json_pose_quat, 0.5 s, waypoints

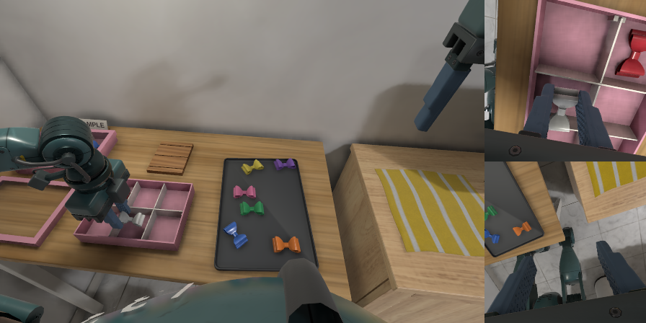R 374 -182 330, 0 0 -100, 0 -100 0, 68. L 308 326 53, 0 0 -100, 100 10 0, 26. Base. Head 12 46. Camera 108 17 493, 68 15 -72, 21 -98 0
{"right": {"position": [0.374, -0.182, 0.330], "rotation": [0.000, -1.000, 0.000, 0.000], "gripper": 0.068}, "left": {"position": [0.308, 0.326, 0.053], "rotation": [0.001, -0.673, -0.740, -0.001], "gripper": 0.026}, "base": [0.000, 0.000, 0.000], "head": [0.216, 0.806]}

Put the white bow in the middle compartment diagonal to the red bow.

{"right": {"position": [0.375, -0.182, 0.330]}, "left": {"position": [0.308, 0.326, 0.020], "rotation": [0.000, -0.675, -0.737, -0.001], "gripper": 0.025}, "base": [-0.001, 0.000, 0.001]}
